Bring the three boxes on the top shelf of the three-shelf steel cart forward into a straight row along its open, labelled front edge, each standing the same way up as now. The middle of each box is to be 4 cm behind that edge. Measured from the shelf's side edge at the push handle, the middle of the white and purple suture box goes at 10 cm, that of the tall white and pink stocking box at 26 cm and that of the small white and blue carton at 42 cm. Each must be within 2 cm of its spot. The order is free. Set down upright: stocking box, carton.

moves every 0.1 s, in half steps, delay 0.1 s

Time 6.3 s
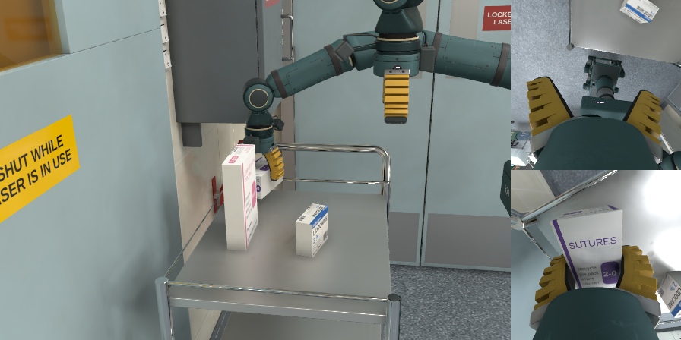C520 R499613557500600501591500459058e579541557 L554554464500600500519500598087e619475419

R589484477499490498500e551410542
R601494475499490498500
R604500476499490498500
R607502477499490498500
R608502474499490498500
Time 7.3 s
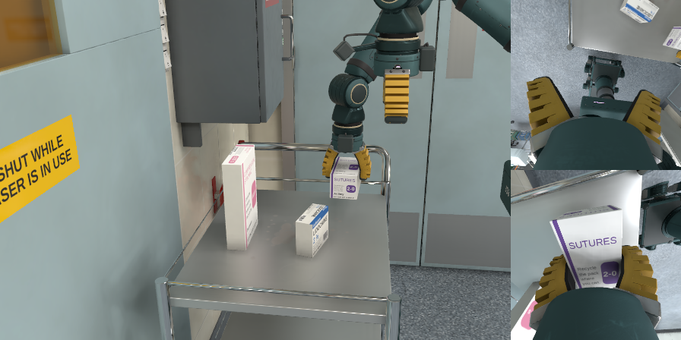C520 R551611544499600500597501476058e604503567 L554554464500600500519500598087e619475419

R560526486499494498500
R532526493
R514520497500498500500
R504512498500498500500
hold
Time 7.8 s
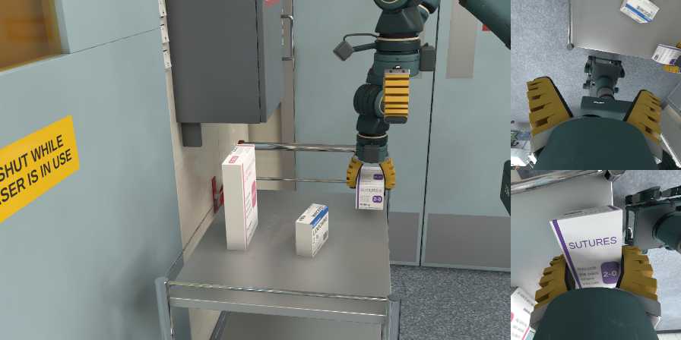C520 R562617542500600500598500480058e606500565 L554554464500600500519500598087e619475419

hold
hold
R500506500
R500516500
R500524500
R500526500
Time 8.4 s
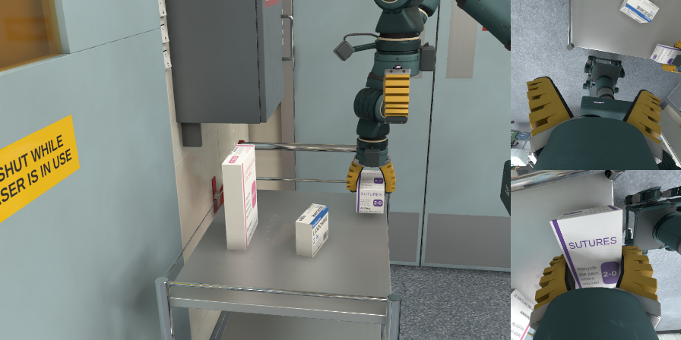C520 R562620541500600500598500481058e605501565 L554554464500600500519500598087e619475419

R500520500
R500512500500500500523
hold
hold
hold
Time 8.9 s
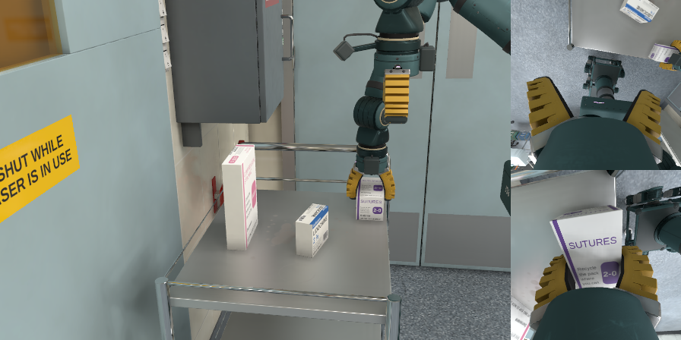C520 R562623541500600500598500481058e602504564 L554554464500600500519500598087e619475419

R500500500
hold
hold
hold
R500490500 L495508504500494500500
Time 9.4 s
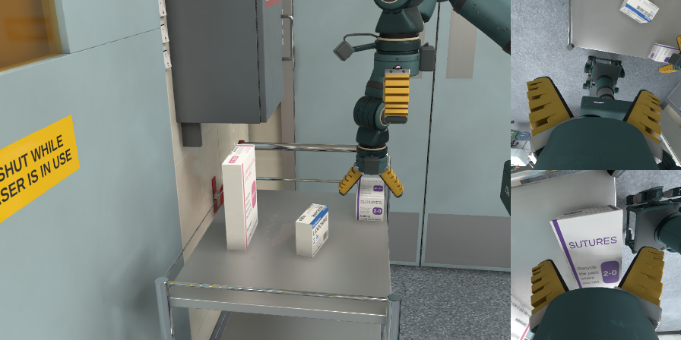C520 R562623541500600500598500481086e602504564 L554554464500600500519500598087e619475419

R500478500 L488516512500488500500
R500458500 L480528523500478500500
R503442501 L473538531500470500500
R511424504 L470546535500464500500
R522414505 L469548537500464500496
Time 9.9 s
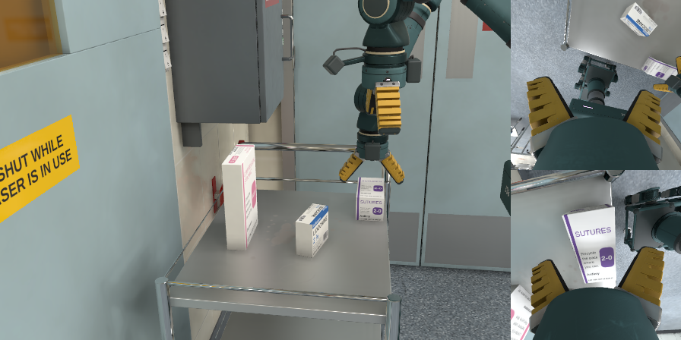C520 R562613541500600500598500481087e607499565 L549561469500600500501500600087e613476423

R543418510 L469546537501464502500
R562432514 L469546537501464502500
R568446516 L469548537500462500500
R558462514 L469546537500464500500
R540478509 L467546536501464502500
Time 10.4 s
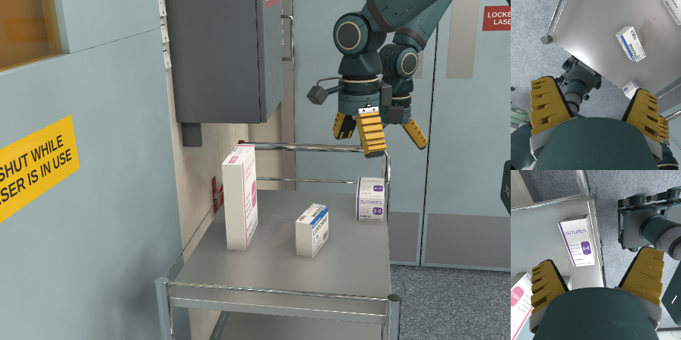C520 R576595544500600500598500481087e628485566 L541574479501600500467501595083e600481434

R525486506 L467546538501464502500
R512494503 L469548537500462500500
L468546535500464500500
L468548535501464502500
L468548535501464502500
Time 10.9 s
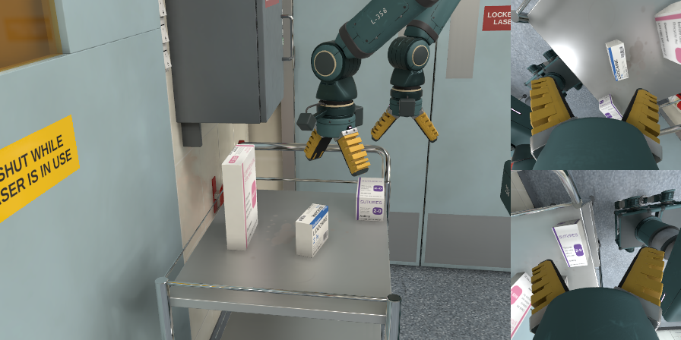C520 R581592545500600500598500481087e635482566 L533586489501600500438501578083e589489446

R500500500 L472548534500464500500
L474550533500464500500
L475554530501464502500
L478554524501466502500
L487544515500474500500
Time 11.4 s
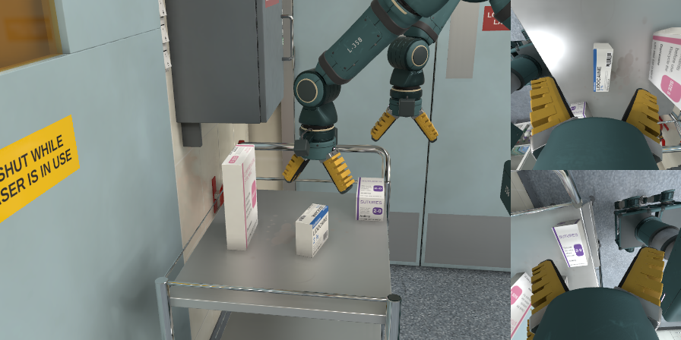C520 R580592545500600500598500481087e635482566 L526600497500600500416500554083e582498458

L494528505500482500500
L499514503
hold
L500500500
hold
L500502500
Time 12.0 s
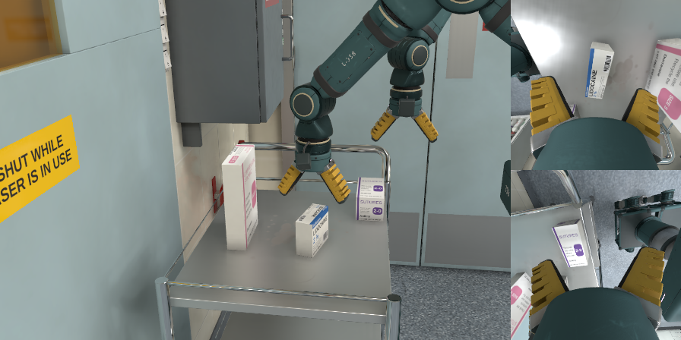C520 R580592545500600500598500481087e635482566 L525605499500600500410500544083e579503463

L498510501
L498522501500498500500
L496540502
L496554502500498500475
L497556499
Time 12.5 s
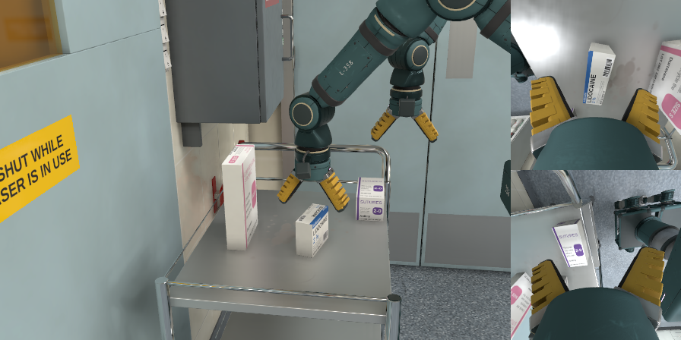C520 R581592545500600500598500481087e635482566 L524611499500600500410500543083e577505464

L499546498
L500534500
L500520500
hold
L500502500
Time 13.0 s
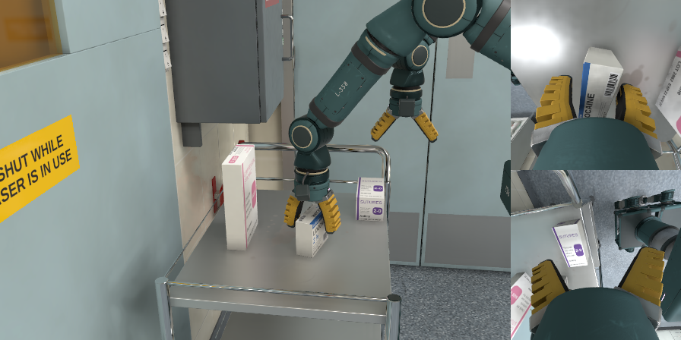C520 R580592545500600500598500481087e635482566 L524621499500600500410500543060e574512467

L500500500500500500470
hold
hold
hold
hold
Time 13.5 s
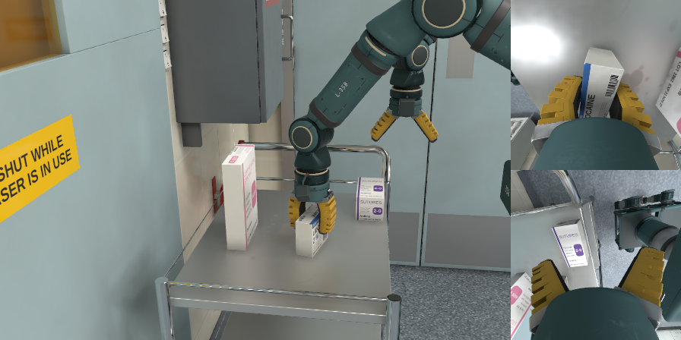C520 R581592545500600500598500481087e635482566 L524621499500600500410500543035e573512467

L500500500500500500494
hold
hold
L500492500
L500480500
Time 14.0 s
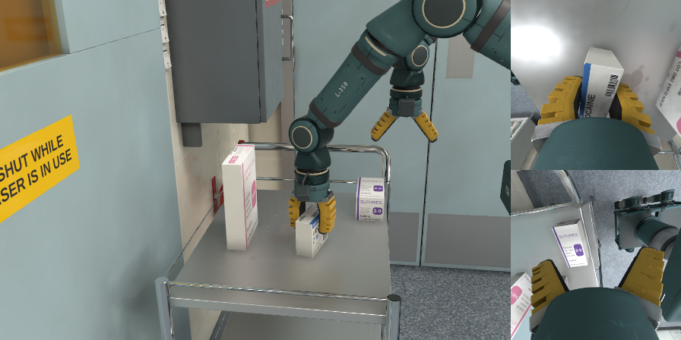C520 R580592545500600500598500481087e635482566 L524621499500600500410500543034e574512467

L500464500501500502506
L503452496500498500500
L512450483500494500500
L522458467500490500500
L535474445500488500500e525458459
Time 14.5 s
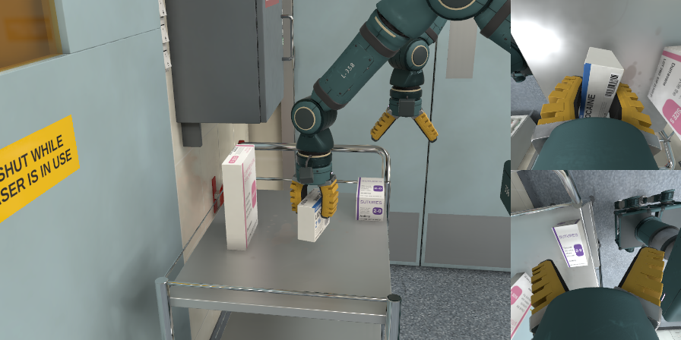C520 R580592545500600500598500481087e635482566 L525610497500600500409500541034e577505464

L547484428499486498500
L554496414499486498500
L555502413500486500500
L557508412500484500500
L554512418499486498500
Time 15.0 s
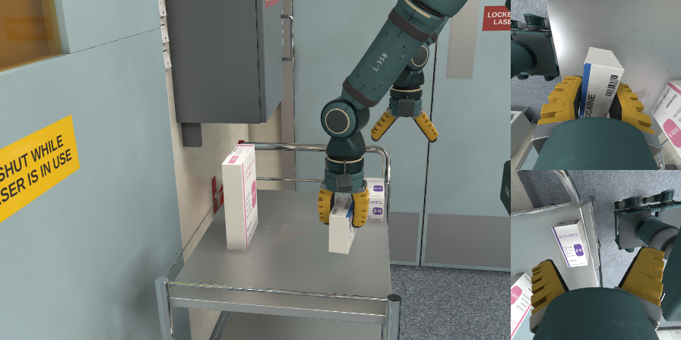C520 R580592545500600500598500481087e636482566 L537608479500600500405500530034e584494452

L541520433499488498500
L530526452500490500500
L518524473498492501500
L508520489
hold
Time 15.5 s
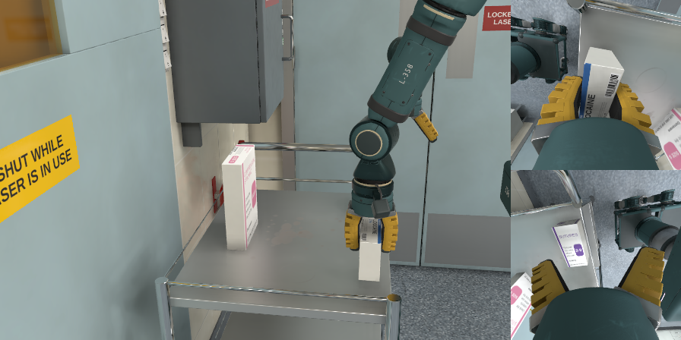C520 R580592545500600500598500481087e636482566 L547613463500600500402500519034e586492446

hold
hold
L500508500
L500518500
L500524500
L498524501
